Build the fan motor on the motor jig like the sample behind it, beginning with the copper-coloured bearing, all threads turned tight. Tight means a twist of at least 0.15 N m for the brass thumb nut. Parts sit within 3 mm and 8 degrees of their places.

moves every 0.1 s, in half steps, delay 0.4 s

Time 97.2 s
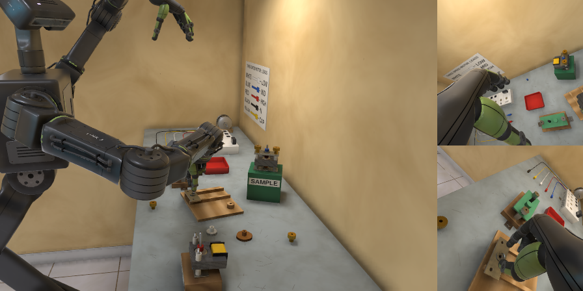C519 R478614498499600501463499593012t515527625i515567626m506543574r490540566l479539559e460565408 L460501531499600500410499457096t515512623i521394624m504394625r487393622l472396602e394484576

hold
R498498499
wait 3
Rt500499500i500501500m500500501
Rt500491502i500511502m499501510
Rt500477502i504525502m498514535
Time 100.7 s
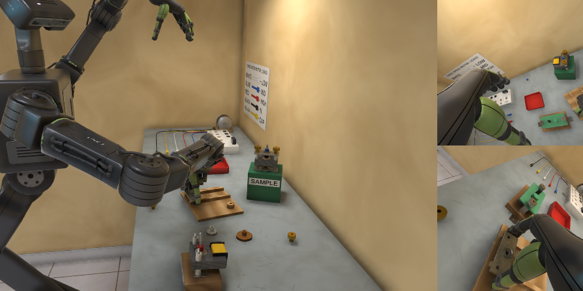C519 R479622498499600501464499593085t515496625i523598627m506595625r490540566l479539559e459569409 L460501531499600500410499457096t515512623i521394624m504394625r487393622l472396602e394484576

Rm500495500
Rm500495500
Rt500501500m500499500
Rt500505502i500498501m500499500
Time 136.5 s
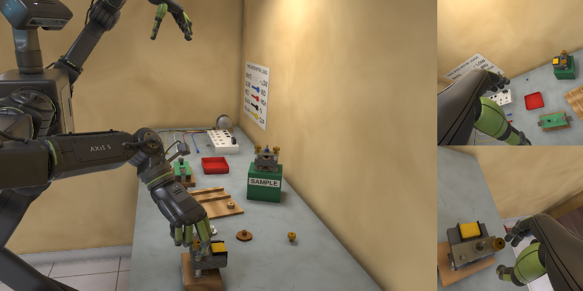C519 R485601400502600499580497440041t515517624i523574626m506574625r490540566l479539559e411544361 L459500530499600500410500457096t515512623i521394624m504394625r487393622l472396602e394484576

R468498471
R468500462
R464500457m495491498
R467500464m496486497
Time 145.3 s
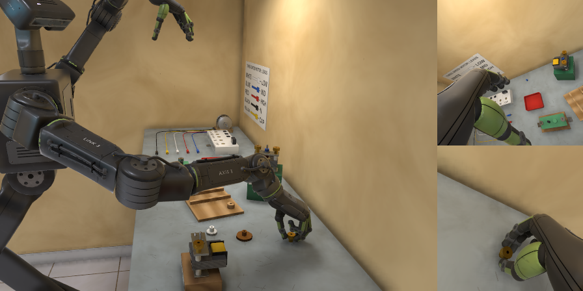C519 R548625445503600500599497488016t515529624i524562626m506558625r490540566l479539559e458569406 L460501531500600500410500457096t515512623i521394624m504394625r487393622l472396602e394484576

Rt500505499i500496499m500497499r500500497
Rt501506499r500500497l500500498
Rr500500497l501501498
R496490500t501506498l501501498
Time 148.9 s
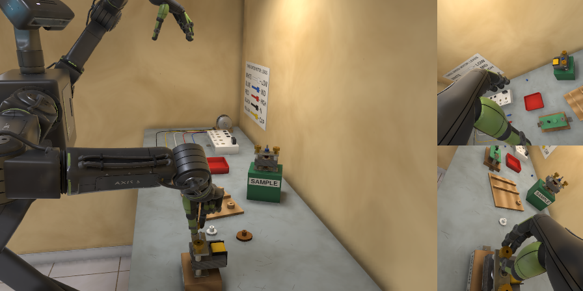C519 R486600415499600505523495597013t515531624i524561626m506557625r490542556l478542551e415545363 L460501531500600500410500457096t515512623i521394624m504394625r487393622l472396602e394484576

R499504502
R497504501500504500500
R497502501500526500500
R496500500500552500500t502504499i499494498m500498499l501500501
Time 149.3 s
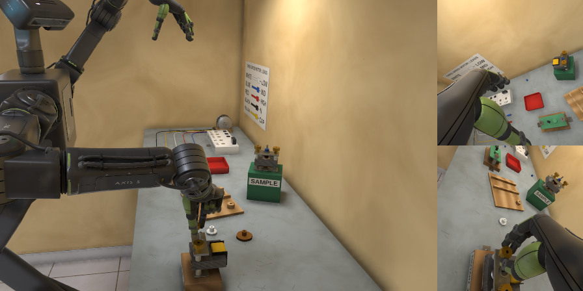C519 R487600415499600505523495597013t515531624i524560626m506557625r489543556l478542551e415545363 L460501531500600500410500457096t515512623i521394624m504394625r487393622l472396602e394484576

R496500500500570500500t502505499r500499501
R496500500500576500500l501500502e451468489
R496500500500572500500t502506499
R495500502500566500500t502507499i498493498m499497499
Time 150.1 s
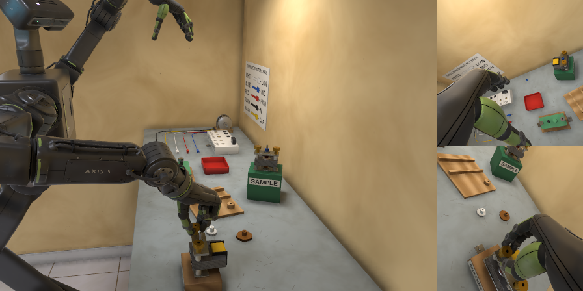C519 R487601415502600505574495567012t515531624i524561626m507557625r490542557l478542552e405538360 L460501531500600500410500457096t515512623i521394624m504394625r487393622l472396602e394484576

R499490502
R499488502500506500500
hold
R498492504
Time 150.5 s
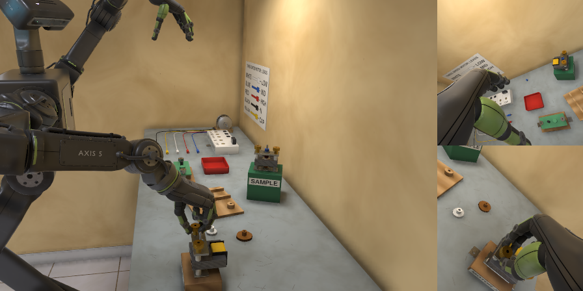C519 R486601415504600504596495529012t515531624i524561626m506556625r490543556l478542551e403535360 L460501531500600500410500457096t515512623i521394624m504394625r487393622l472396602e394484576

hold
hold
Rt501504499i499497499m500499500
Rt500499500i500501500m500501500
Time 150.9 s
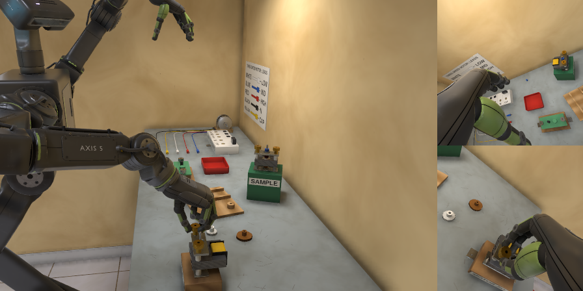C519 R486600415504600504598495519013t515531624i524561626m506556625r490543556l478542551e403536360 L460501531500600500410499457096t515512623i521394624m504394625r487393622l472396602e394484576

Rt500498500i500503500m500503500
Rt500496500i500505500m500505500
Rt501489500i500512500m500515500r500499502l500499502
Rt501486500i500513500m500517501r500498504l501498503
Rt500492500r500497504l501498505
Rm500506500r500499505l500500504
Rr500500504l500500502
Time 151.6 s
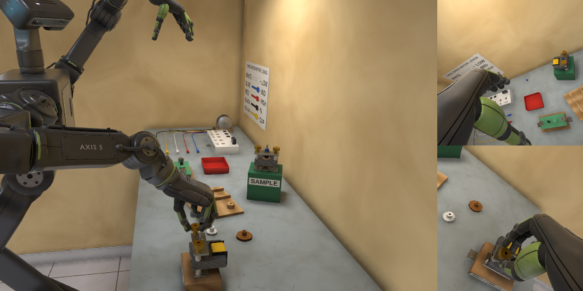C519 R486599415505600504598494519018t514528625i524563625m506559625r490543556l478542551e403536360 L460501531500600500410500457096t515512623i521394624m504394625r487393622l472396602e394484576

Rr500501504l500500502
Rr500500502
Rr500500502l501500502
R497498501500484500500
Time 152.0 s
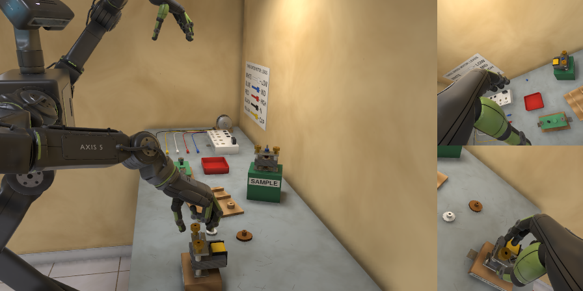C519 R486600415505600504598495519044t515517625i524576625m506576626r490540561l478540556e403536360 L460501531500600500410500457096t515512623i521394624m504394625r487393622l472396602e394484576

R497498501500460500500r500499501
R499496502500446500500l500500501
R500496500501442498500l500499501
R500496500501438498500
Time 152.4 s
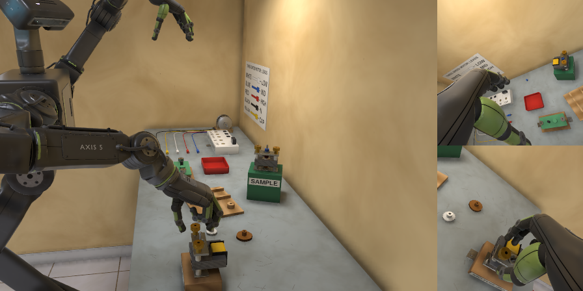C519 R486600415505600504598495519044t515517625i524576625m506576625r490541565l478540558e403536360 L460501531500600500410500457096t515512623i521394624m504394625r487393622l472396602e394484576

R499496502501438498500
R502496501499442497500
R514498487496464498500
R520500477494486499500
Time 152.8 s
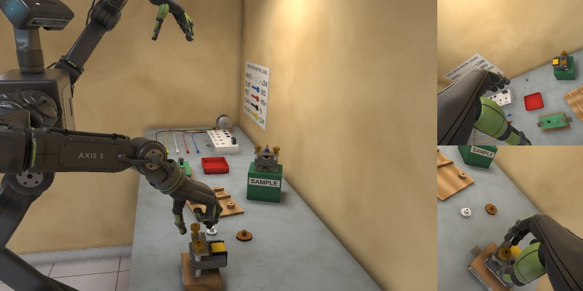C519 R486600415503600505586495551044t515517625i524576625m506576625r490540566l478539559e403534360 L460501531500600500410500457096t515512623i521394624m504394625r487393622l472396602e394484576

R514500483494498499500
hold
hold
hold
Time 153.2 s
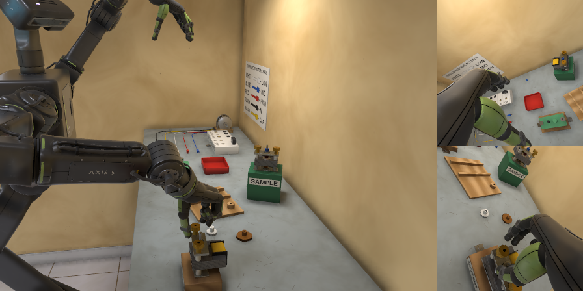C519 R488600414502600505561495579044t515517625i524576625m506576625r490540566l478539560e407539361 L460501531500600500410500457096t515512623i521394624m504394625r487393622l472396602e394484576

R459500528
R428502547
R429500525500502500500
R456498489
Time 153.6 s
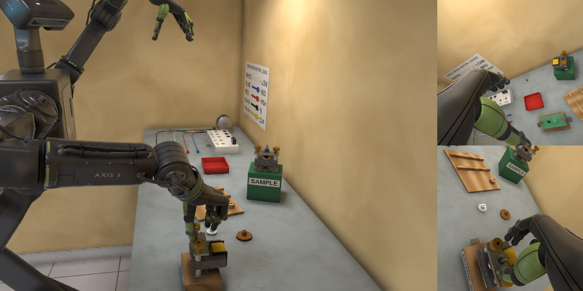C519 R490600411502600502560497580044t515517625i524576625m506576625r490540566l478539560e409540361 L460501531500600500410500457096t515512623i521394624m504394625r487393622l472396602e394484576

R489498474
R515500472
R529500473
R536498467
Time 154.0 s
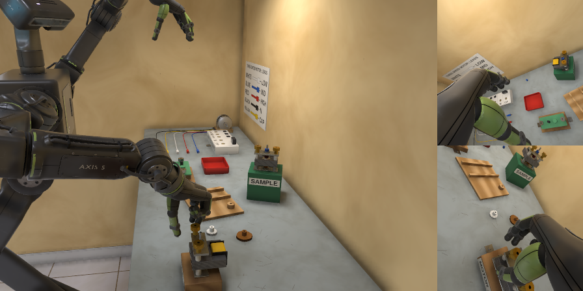C519 R479601417502600502560497580044t515517625i524576625m506576625r490540566l478539560e402535360 L460501531500600500410499457096t515512623i521394624m504394625r487393622l472396602e394484576

R537498466498502499500m497490499
R534500471m498487498
R532498495i497491500
R522498526i497489499m500499500
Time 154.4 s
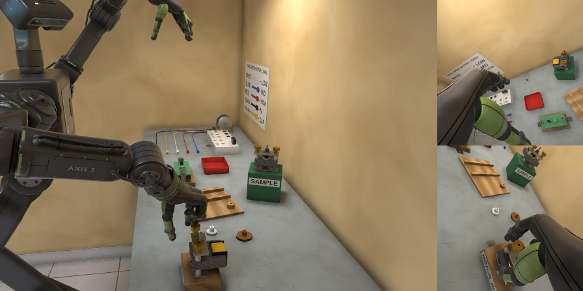C519 R479601413502600503560497580048t515517625i524576625m509585626r490540566l478539560e401534360 L459501531500600500410500457096t515512623i521394624m504394625r487393622l472396602e394484576

R481498551m501502501
R439496557i500500499m501503501
R434496525i501502500
R457496487
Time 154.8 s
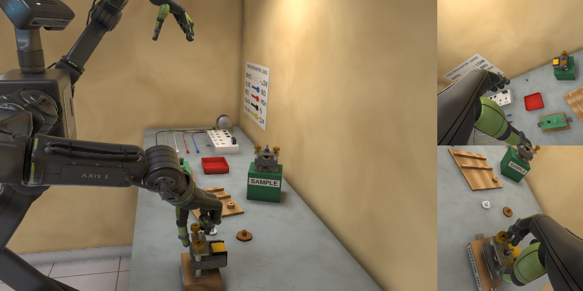C519 R487601408502600502560497580044t515517625i524579626m506574625r490540566l478539560e406538360 L460501531500600500410499457096t515512623i521394624m504394625r487393622l472396602e394484576

R490498469
R516500470
R529500473
R537498470m498496499
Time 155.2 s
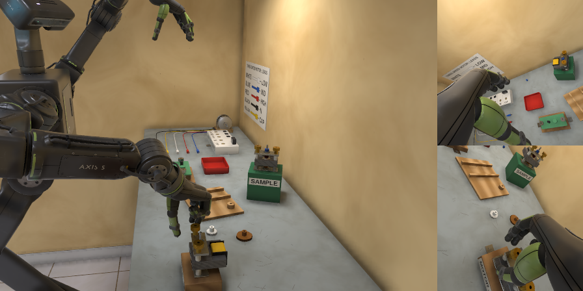C519 R479601417502600502560497580043t515517625i523575625m507576626r490540566l478539560e402535360 L460501531500600500410499457096t515512623i521394624m504394625r487393622l472396602e394484576

R539500467m496489498
R534500471m497486497
R533498493i497491500m498492498
R522498526i497489500m499500500
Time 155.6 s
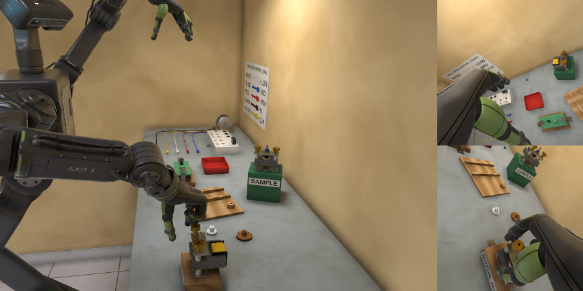C519 R479601412502600503559497580048t515517625i524576625m510585627r490540566l478539560e401534360 L459501531500600500410500457096t515512623i521394624m504394625r487393622l472396602e394484576

R478498552i499496500m500503501
R439496557i500501500m501503501
R434496525
R456496489
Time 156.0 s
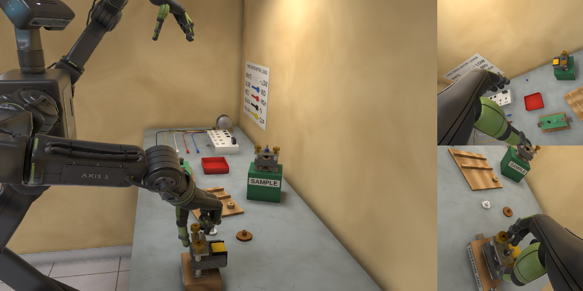C519 R487601408502600502560497580044t515517625i524579625m506573624r490540566l478539560e406538360 L460501531500600500410499457096t515512623i521394624m504394625r487393622l472396602e394484576

R491498470
R516500470
R529500473
R538498468m498497500
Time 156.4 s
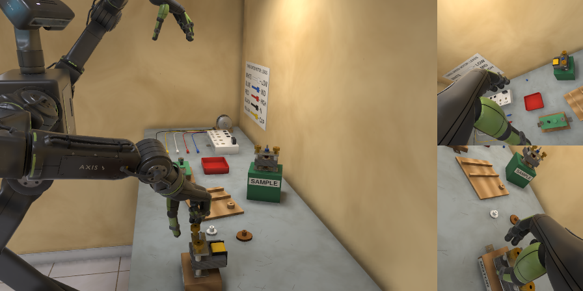C519 R479601417502600502560497580044t515517625i523576625m506576625r490540566l478539560e402535360 L460501531500600500410499457096t515512623i521394624m504394625r487393622l472396602e394484576

R539498467m496490499
R534500471m497487498
R533498493i497491500m498492499
R523498524i498489500m500499500
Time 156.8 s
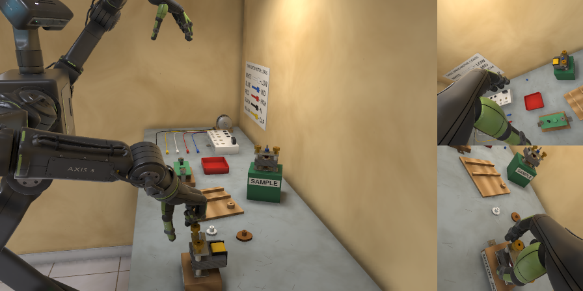C519 R479601413502600503559497581048t515517625i523576625m510584626r490540566l478539560e401534360 L459501531500600500410500457096t515512623i521394624m504394625r487393622l472396602e394484576

R479498550i500496500m500502501
R437496556i501500500m501503500
R433496527
R456496489
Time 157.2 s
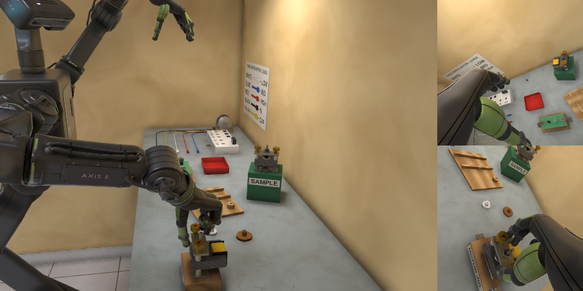C519 R487601408502600502560497580044t515517625i524579626m506574625r490540566l478539560e406538360 L460501531500600500410499457096t515512623i521394624m504394625r487393622l472396602e394484576

R491498470i500501500
R516500470
R531500474m499499500
R537498470m498497500
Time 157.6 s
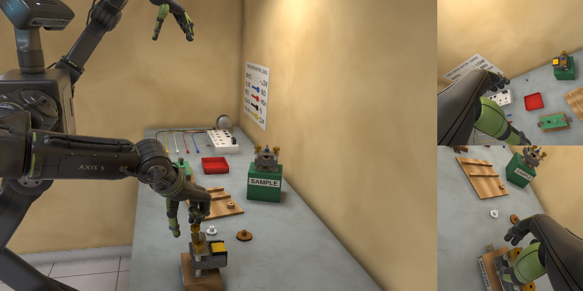C519 R479601417502600502560497580043t515517625i524575626m506576625r490540566l478539560e402534360 L460501531500600500410499457096t515512623i521394624m504394625r487393622l472396602e394484576

R540500465m496491499
R534500471m497487499
R533498493i497492500m498491499
R523498524i497489499m500499500
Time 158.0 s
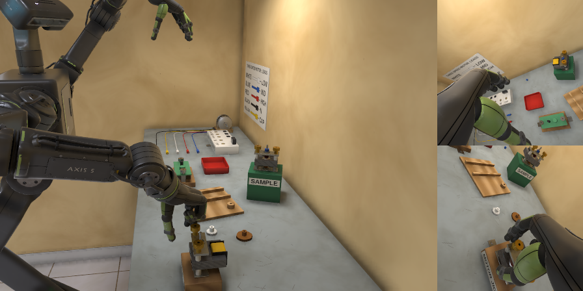C519 R479601413501600503559497581048t515517625i524576626m510584626r490540566l478539560e401534360 L459501531500600500410500457096t515512623i521394624m504394625r487393622l472396602e394484576

R479498550m501502500
R437496556i500499500m501503500
R433496527i501502500
R456496489
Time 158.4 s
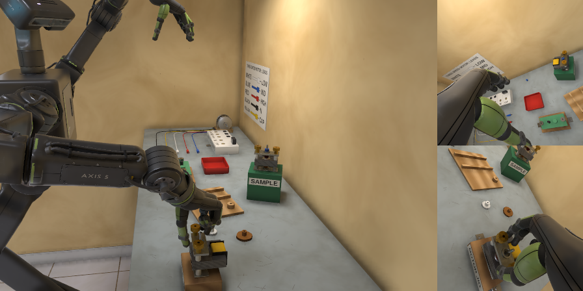C519 R487601408502600502560497580044t515517625i524579626m506574625r490540566l478539560e406538360 L460501531499600500410499457096t515512623i521394624m504394625r487393622l472396602e394484576

R491498470i500501500
R516500470
R531500474
R538498468
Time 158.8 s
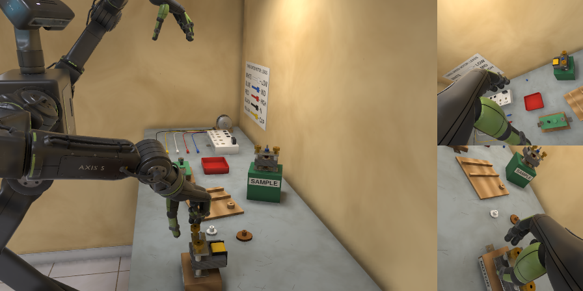C519 R479601417502600502560497580043t515517625i524575625m507576625r490540566l478539560e402534360 L460501531500600500410499457096t515512623i521394624m504394625r487393622l472396602e394484576

R540498465m496491499
R535500469m496487498
R534500492i497491500m498490499
R530498521i497489499m500499500
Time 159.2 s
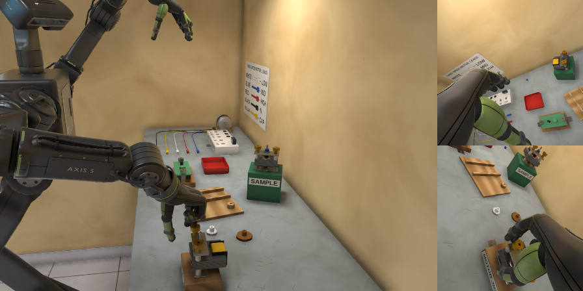C519 R479601413501600503559497581048t515517625i524576625m510584626r490540566l478539560e401534360 L459501531500600500410500457096t515512623i521394624m504394625r487393622l472396602e394484576

R517496528i499496500m501502501
Ri501500500
Ri501502500m500502500
hold
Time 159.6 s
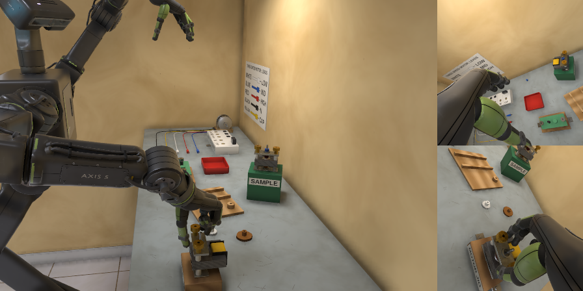C519 R487601408502600502560497580044t515517625i524579626m505574625r490540566l478539560e406538360 L460501531500600500410499457096t515512623i521394624m504394625r487393622l472396602e394484576

R491498504
R461498524
R433498543
R436496522e457474495
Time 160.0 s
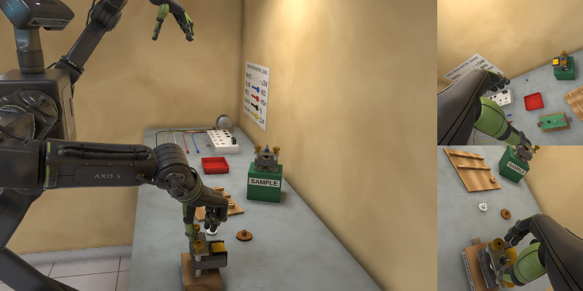C519 R490601412502600502560497580043t515517625i524575625m506576626r490540566l478539560e409540361 L460501531500600500410500457096t515512623i521394624m504394625r487393622l472396602e394484576

R457496490
R489498474
R513500473
R529498473
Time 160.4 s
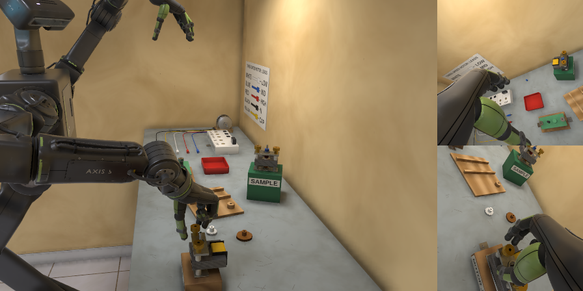C519 R483601416502600502560497580044t515517625i524576625m506576625r490540566l478539560e405536360 L460501530499600500410499457096t515512623i521394624m504394625r487393622l472396602e394484576

R538498468
R537500466m497489498
R534500471m498487498
R532498495i497491500m500494499
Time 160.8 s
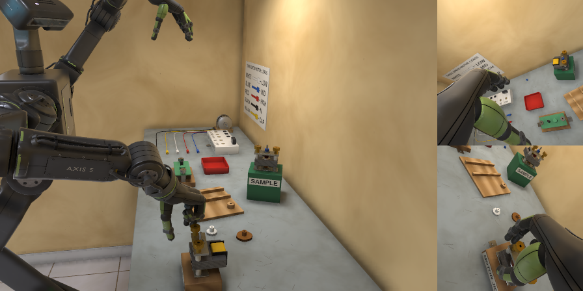C519 R478601414501600503560497580046t515517625i524577625m508580626r490540566l478539560e400535360 L459501531500600500410500457096t515512623i521394624m504394625r487393622l472396602e394484576

R522498526i497489500m500500501
R478498552i499496500m501503501
R439496557i501500500
R434496525i501502500
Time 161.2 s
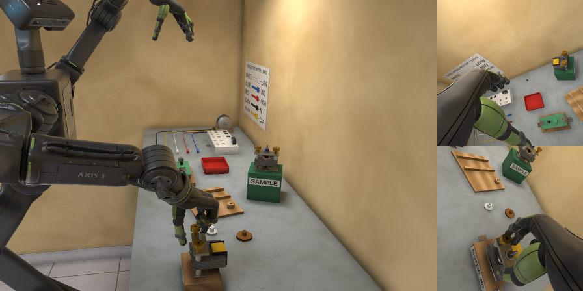C519 R486601409502600503560497580047t515517625i525585625m506575625r490540566l478539560e404537360 L460501531500600500410499457096t515512623i521394624m504394625r487393622l472396602e394484576

R457496487
R491498470
R516500470
R531498474
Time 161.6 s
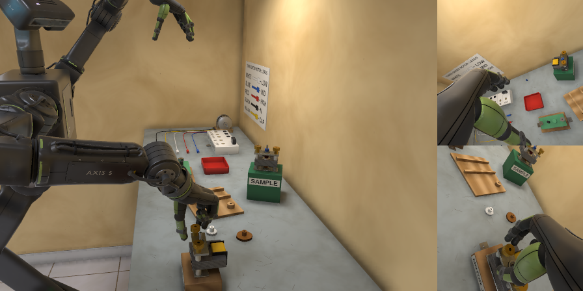C519 R483601416502600502560497580043t515517625i523575625m506576626r490540566l478539560e404537360 L460501531499600500410499457096t515512623i521394624m504394625r487393622l472396602e394485576

R537498470m498497499
R539500467m495490498
R534500471m496487498
R533498493i497491500
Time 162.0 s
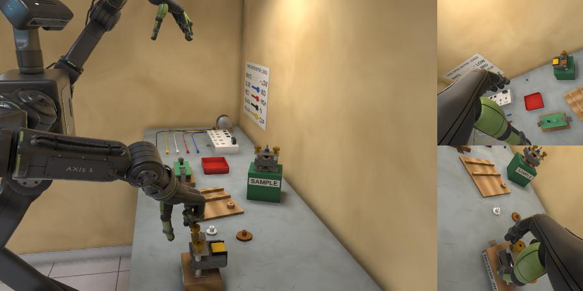C519 R478601413501600503560497580045t515517625i524576625m509579626r490540566l478539560e400534360 L459501531500600500410500457096t515512623i521394624m504394625r487393622l472396602e394484576

R523498524i497489499m500499500
R480496553i499496500m501502501
R439496557i500500499
R434496525i501502500m501502500
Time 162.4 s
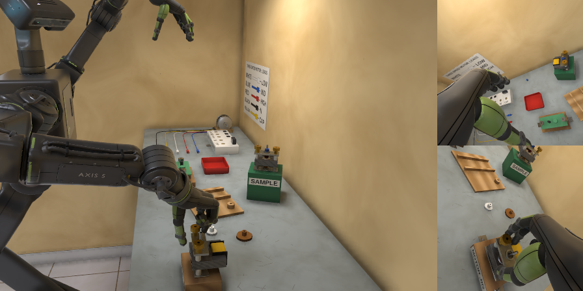C519 R486601409502600503560497580048t515517625i526584626m506576625r490540566l478539560e404537360 L460501531500600500410499457096t515512623i521394624m504394625r487393622l472396602e394484576

R456498489
R489498471
R516498470
R529498473
